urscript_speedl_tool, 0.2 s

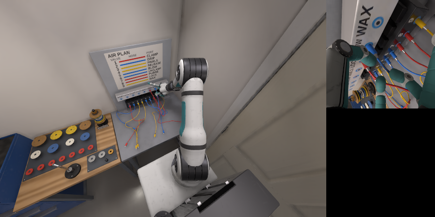R -48 672 775, -60 64 47, -12 52 -85, 30, tips 0 -24 133, 112 -37 129, 13 18 133, -14 19 134, -112 -36 130. Base. Camera 880, 0 77 64, 100 0 0

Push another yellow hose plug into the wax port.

speedl(in_tool([0.000, 0.081, -0.099, 0.08, 0.12, 0.36]), a=5)
rq_move(201)
set_thumb([0.000, 0.000, 0.000])
set_index([0.000, 0.000, 0.000])
set_middle([0.000, 0.000, 0.000])
set_ring([0.000, 0.000, 0.000])
set_little([0.000, 0.000, 0.000])
set_base([0.000, 0.000, 0.00])
